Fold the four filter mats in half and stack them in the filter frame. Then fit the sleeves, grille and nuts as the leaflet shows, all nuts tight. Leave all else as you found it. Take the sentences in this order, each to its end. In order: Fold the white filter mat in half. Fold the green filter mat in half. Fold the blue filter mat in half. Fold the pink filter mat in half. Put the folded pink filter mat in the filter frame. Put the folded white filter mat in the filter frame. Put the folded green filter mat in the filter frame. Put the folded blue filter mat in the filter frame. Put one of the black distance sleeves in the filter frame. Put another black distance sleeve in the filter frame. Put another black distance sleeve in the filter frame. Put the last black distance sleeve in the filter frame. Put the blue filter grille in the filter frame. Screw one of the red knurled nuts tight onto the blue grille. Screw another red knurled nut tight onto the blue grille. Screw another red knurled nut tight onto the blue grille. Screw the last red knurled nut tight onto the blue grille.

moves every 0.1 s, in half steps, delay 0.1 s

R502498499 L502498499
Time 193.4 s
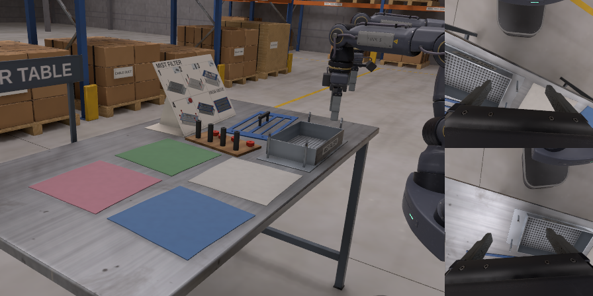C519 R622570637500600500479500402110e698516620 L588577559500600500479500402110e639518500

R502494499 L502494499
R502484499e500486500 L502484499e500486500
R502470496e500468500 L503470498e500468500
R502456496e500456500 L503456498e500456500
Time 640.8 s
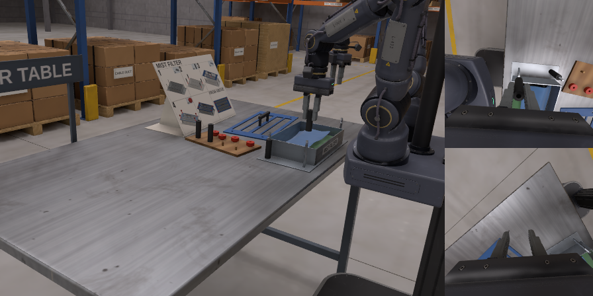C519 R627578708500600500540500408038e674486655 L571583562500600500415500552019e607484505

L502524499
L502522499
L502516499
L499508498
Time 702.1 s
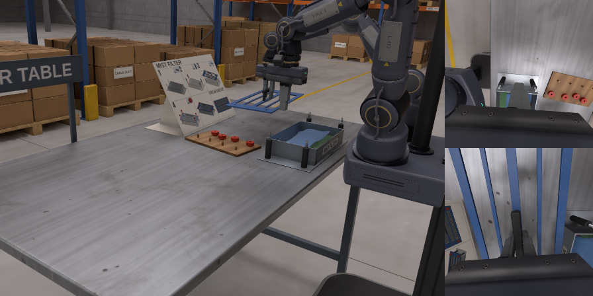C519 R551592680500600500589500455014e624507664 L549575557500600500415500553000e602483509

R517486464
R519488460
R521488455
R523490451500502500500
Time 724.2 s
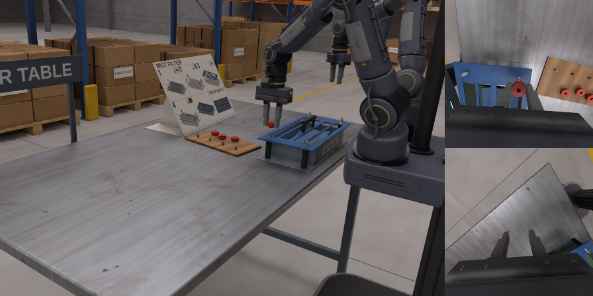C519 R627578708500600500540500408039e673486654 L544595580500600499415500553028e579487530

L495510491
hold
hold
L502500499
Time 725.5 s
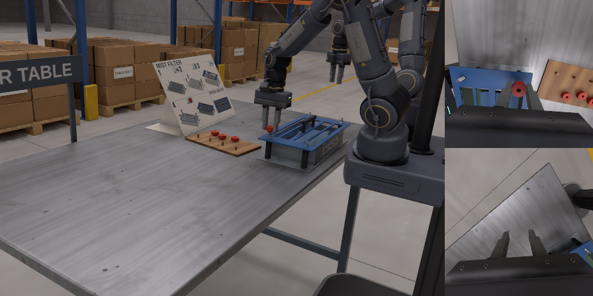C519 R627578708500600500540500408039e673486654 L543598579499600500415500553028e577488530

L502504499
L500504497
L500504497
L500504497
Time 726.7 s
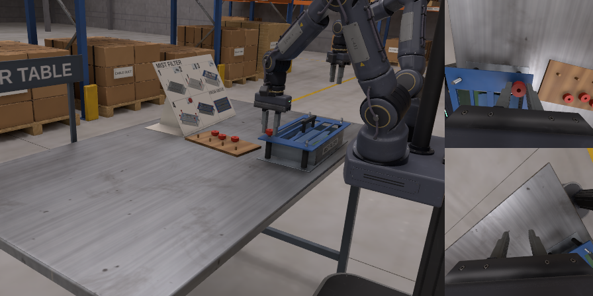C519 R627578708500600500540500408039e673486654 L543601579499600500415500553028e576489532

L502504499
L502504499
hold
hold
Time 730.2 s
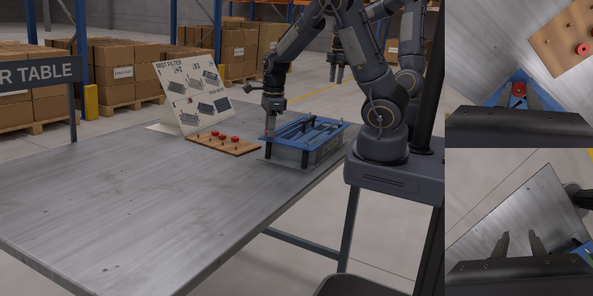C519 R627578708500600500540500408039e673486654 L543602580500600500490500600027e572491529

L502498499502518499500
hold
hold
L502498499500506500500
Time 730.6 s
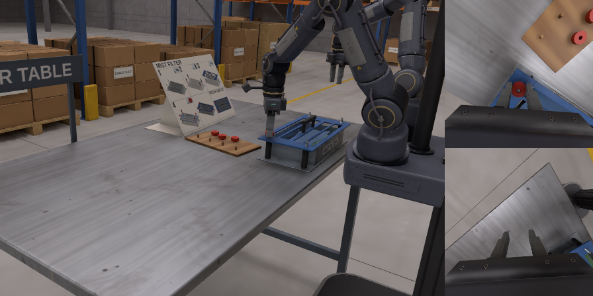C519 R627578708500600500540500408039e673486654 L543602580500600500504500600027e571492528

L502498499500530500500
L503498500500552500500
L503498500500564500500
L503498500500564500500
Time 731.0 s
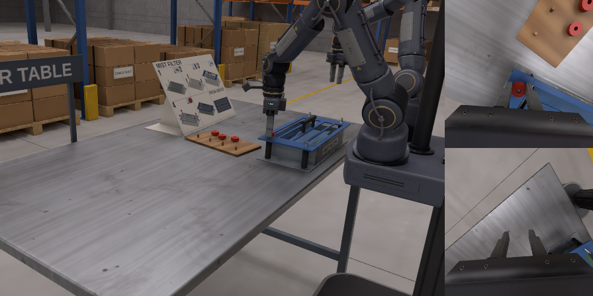C519 R627578708500600500540500408039e673486654 L543602580500600500523500597027e571492527

L502498499500564500500
L502498499500556500500
L500498497500532500500
L500498497500512500500
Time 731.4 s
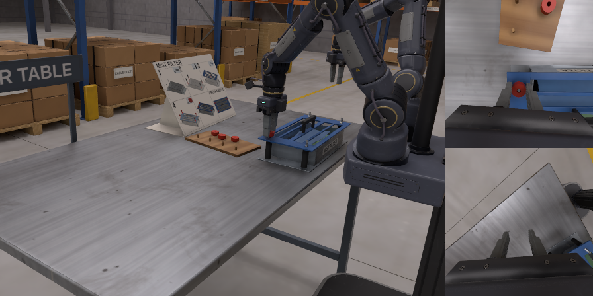C519 R627578708500600500540500408039e673486654 L543602580500600500563500578027e569493525

hold
hold
L502498499500500500515
hold
hold
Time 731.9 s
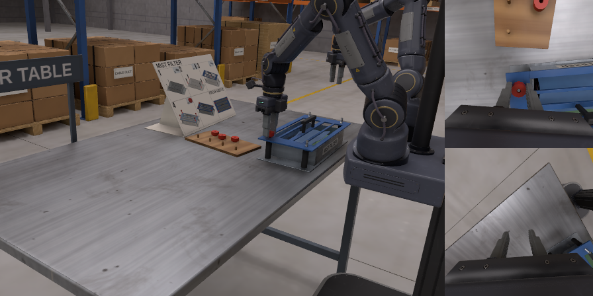C519 R627578708500600500540500408039e673486654 L543602580500600500567500574027e569494525

hold
hold
hold
hold
L500500497500486500500
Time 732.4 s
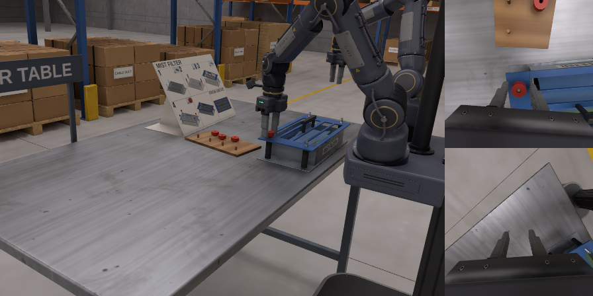C519 R627578708500600500540500408039e673486654 L543602580500600500567500574042e569493525

L503500498500440500500
L503500498500398500500
L503498498500378500500
L503498500500376500500
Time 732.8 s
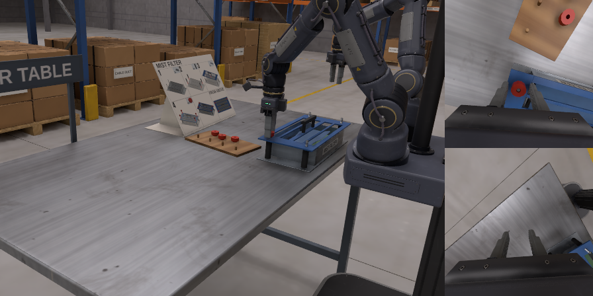C519 R627578708500600500540500408039e673486654 L543602580500600500524500597042e570492527

L503498500500374500500
L502500499500374500500
L502500496500376500500
L503498498500374500500
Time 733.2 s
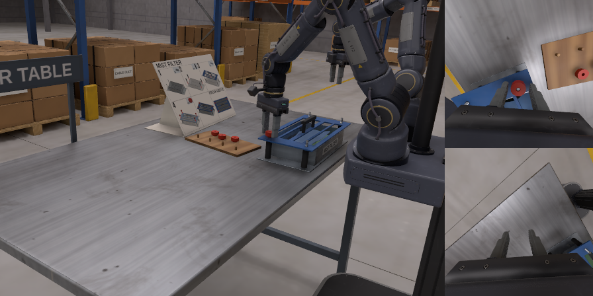C519 R627578708500600500540500408039e673486654 L544602580500600500440500580042e573490530

L503498498500374500500
L502498499500376500500
L500500497500376500500
L500500497500378500500
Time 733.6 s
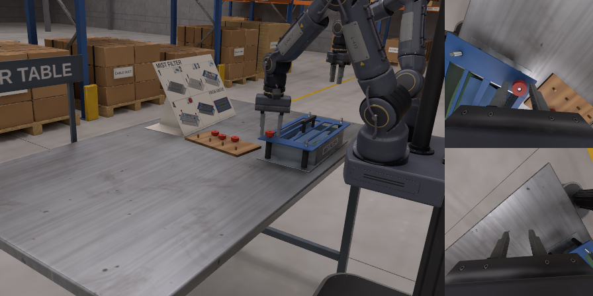C519 R627578708500600500540500408039e673486654 L544602580500600501400500502042e576488534

L500500497500374500500
L502498499500392500500
L502498499500434500500
L502500499500478500500
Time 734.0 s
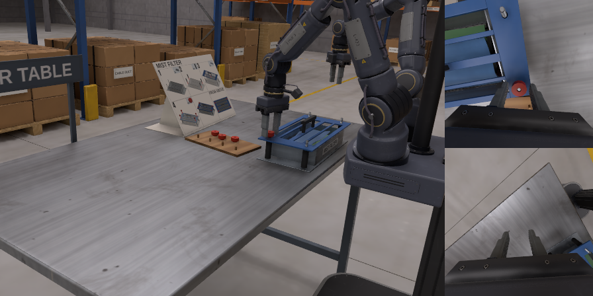C519 R627578708500600500540500408039e673486654 L544602580499600500430500429042e579487538

L500500497
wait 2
L502498499500500500495
hold
L502500499500500500495
L500500497
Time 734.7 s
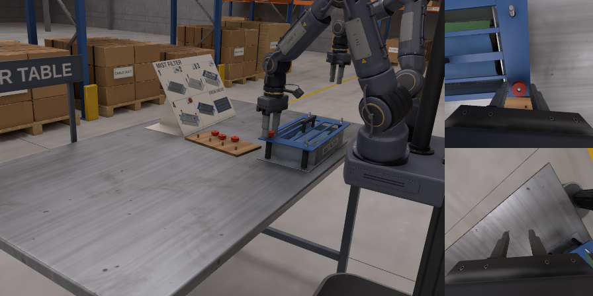C519 R627578708500600500540500408039e673486654 L544602580500600500433500426042e579487538

L500500497500500500495
hold
L502498499500500500495
hold
hold
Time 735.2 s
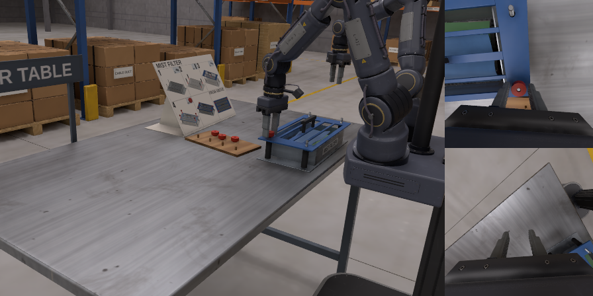C519 R627578708500600500540500408039e673486654 L544602580500600500433500426037e579487539

L502498499501500502495
hold
L502500499500500500495
hold
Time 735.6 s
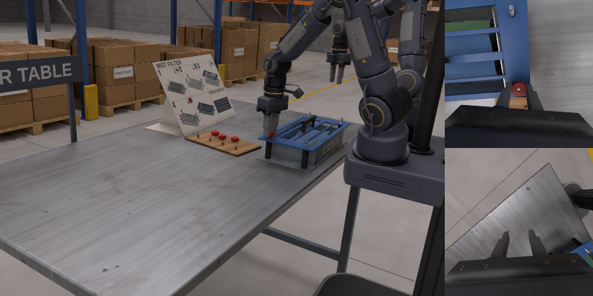C519 R627578708500600500540500408039e673486654 L544602580499600500433500426028e580487538

L502500499500500500495
L502500499500500500504
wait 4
L502498499500510500500
L502498499500540500500
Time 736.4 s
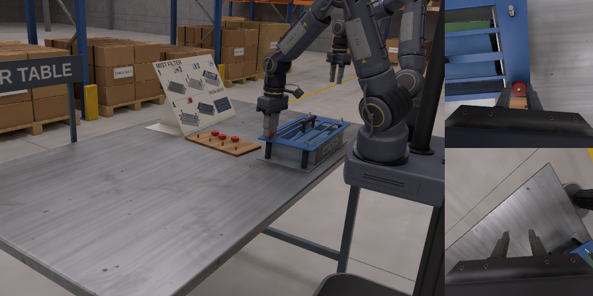C519 R627578708500600500540500408039e673486654 L544602580499600500433500426027e579487538

L502500499500568500500
L500500497500582500500
L500500497500584500500
L500500497500584500500
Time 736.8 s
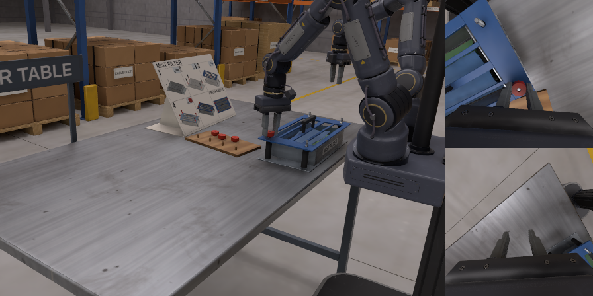C519 R627578708500600500540500408039e673486654 L544602580500600500406500466027e578488536

L500498497500582500500
L502498499500582500500
L502498499501582502500
L502498499501582502500
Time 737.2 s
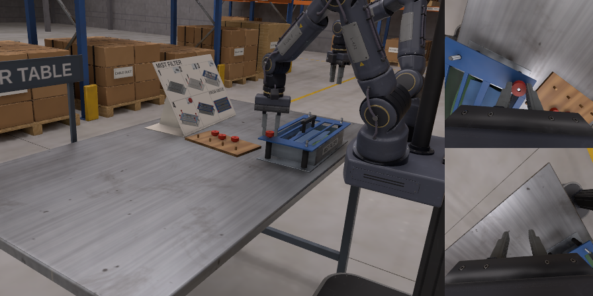C519 R627578708500600500540500408039e673486654 L544602580500600500403500525027e576489533

L502498499500582500500
L502498499498582501500
L502498499501582502500
L502498499500584500500
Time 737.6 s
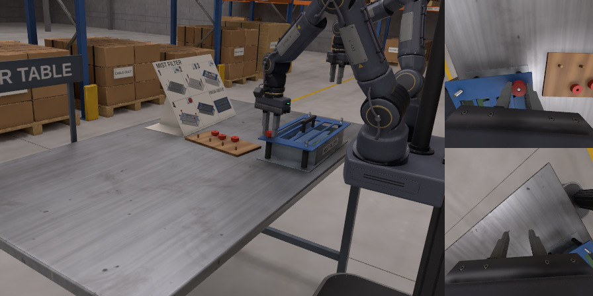C519 R627578708500600500540500408039e673486654 L544602580500600500433500575027e574490530

L502498499500584500500
L502498499500584500500
L502498499500584500500
L502498499500582500500
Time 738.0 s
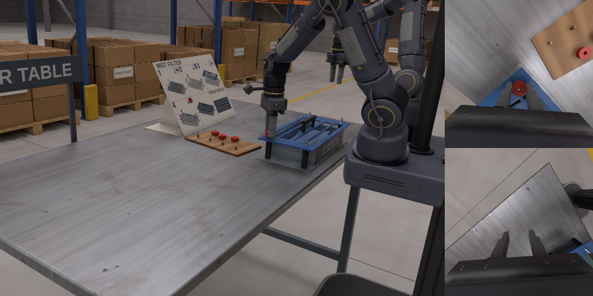C519 R627578708500600500540500408039e673486654 L544602580500600500488500599027e571491528

L502498499500582500500
L502498499500582500500
L502498499500584500500
L502498499500572500500
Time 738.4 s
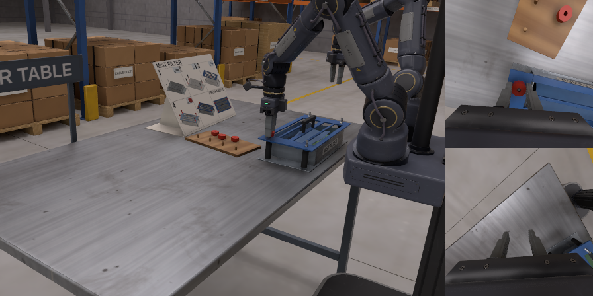C519 R627578708500600500540500408039e673486654 L544602580500600500545500589027e569493526

L502498499500544500500
hold
hold
L502498499500500500515
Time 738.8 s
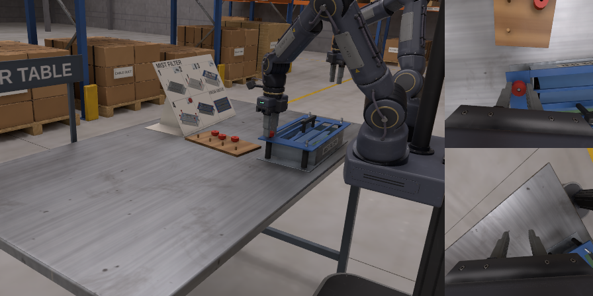C519 R627578708500600500540500408039e673486654 L544602580500600500567500574027e568494524

hold
hold
hold
hold
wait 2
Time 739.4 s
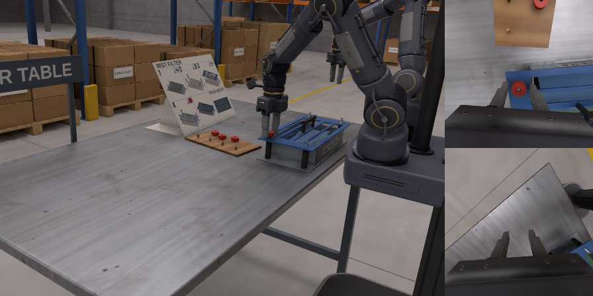C519 R627578708500600500540500408039e673486654 L544602580500600500567500574042e568494524

L502500499500486500500
L502500499500440500500
L502500499500398500500
L502498499500380500500
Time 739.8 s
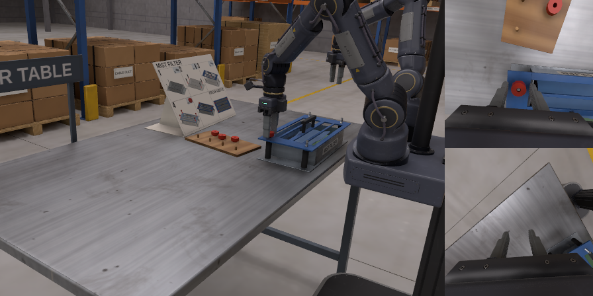C519 R627578708500600500540500408039e673486654 L544602580501600500544500590042e569494525

L500498497500376500500
L500498497500374500500
L503500498500376500500
L504500499500374500500
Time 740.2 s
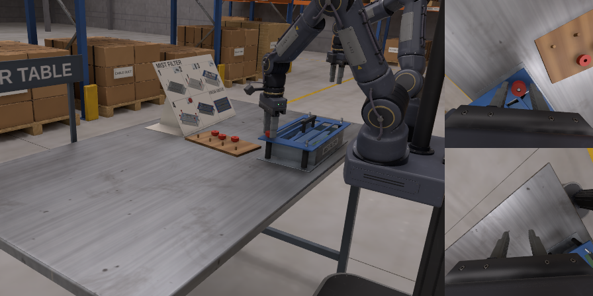C519 R627578708500600500540500408039e673486654 L543602580501600500458500591042e572491528

L503498500500376500500
L500498500500376500500
L499498498500376500500
L500500497500376500500
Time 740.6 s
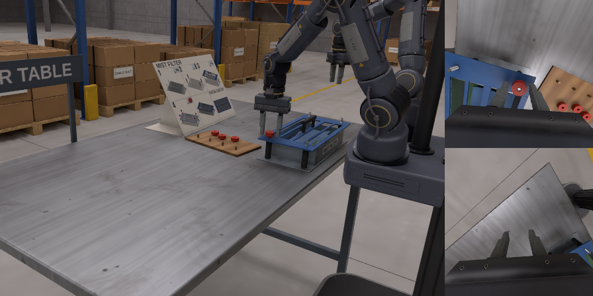C519 R627578708500600500540500408039e673486654 L544602580500600501403500524042e575489532

L500500497500374500500
L503500498500376500500
L502498499500392500500
L502498499500436500500
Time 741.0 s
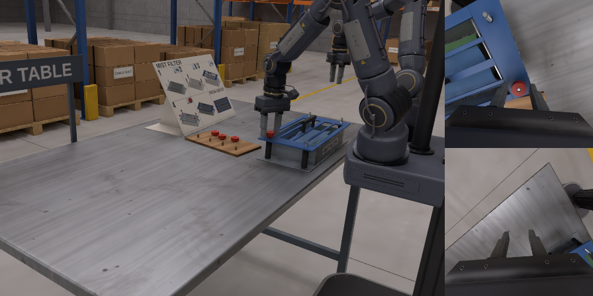C519 R627578708500600500540500408039e673486654 L544602580499600501420500440042e578488536

L500498497500478500500
L500500497
hold
hold
L502498499500500500495
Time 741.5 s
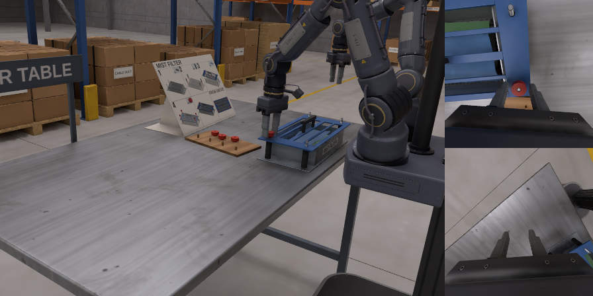C519 R627578708500600500540500408039e673486654 L544602580499600500433500426042e579487538

hold
L502498499500500500495
hold
L500500497500500500495
L500500497500500500495
hold
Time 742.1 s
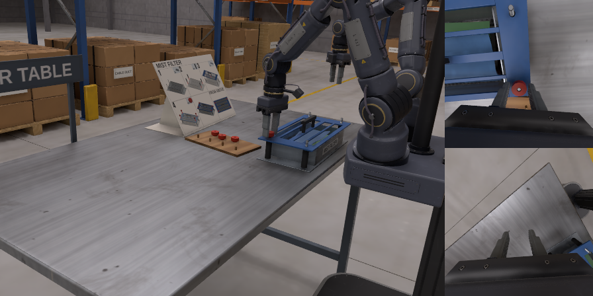C519 R627578708500600500540500408039e673486654 L544602580500600500433500426037e579487538

L502498499501500502495
L502498499501500502495
hold
L502500499500500500495
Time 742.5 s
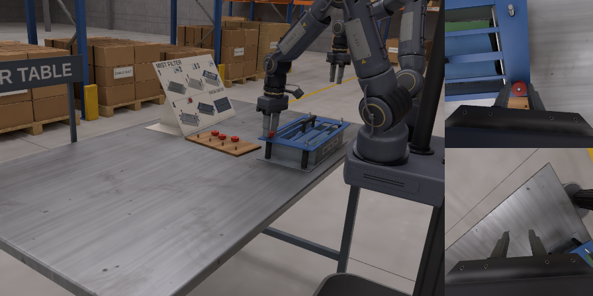C519 R627578708500600500540500408039e673486654 L544602580499600501433500426032e579487537

hold
hold
L502498499500500500495
hold
L502498499500500500495
L502498499500500500504
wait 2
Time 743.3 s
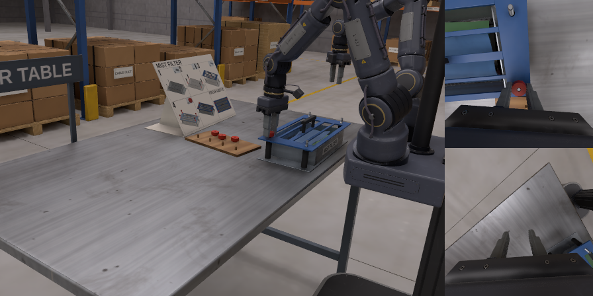C519 R627578708500600500540500408039e673486654 L544602580499600500433500426027e579487538

hold
L502498499500510500500
L502498499500540500500
L502498499500568500500
L502498499500582500500
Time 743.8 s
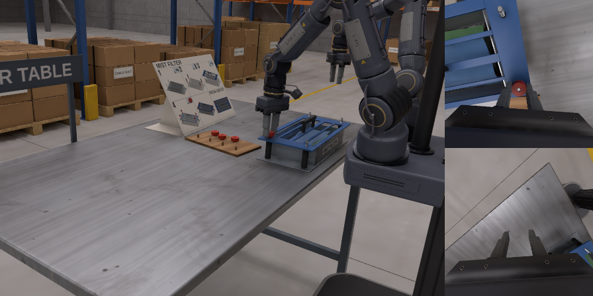C519 R627578708500600500540500408039e673486654 L544602580499600501420500440027e578487537

L502498499500582500500
L502498499500582500500
L502498499500582500500
L502498499500582500500
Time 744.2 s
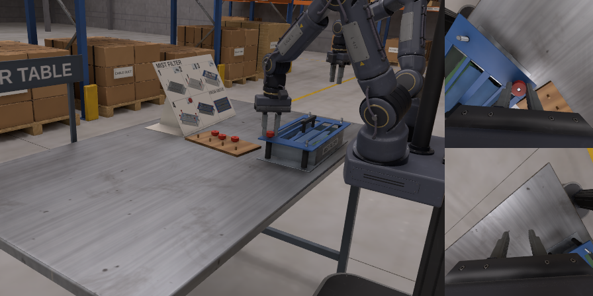C519 R627578708500600500540500408039e673486654 L544602580500600501400500495027e576488534

L502498499501582502500
L502498499501582502500
L502498499501584502500
L502498499501584502500
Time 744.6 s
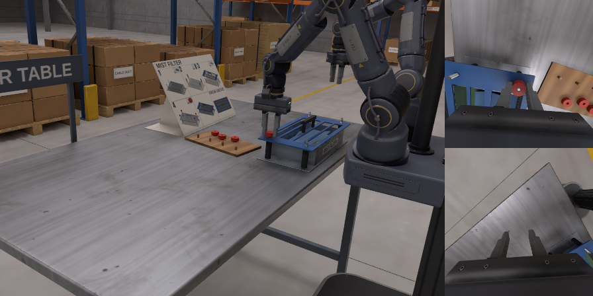C519 R627578708500600500540500408039e673486654 L544602580500600501415500552027e574490531

L502498499501582502500
L502498499500584500500
L502498499500584500500
L502500499501582502500
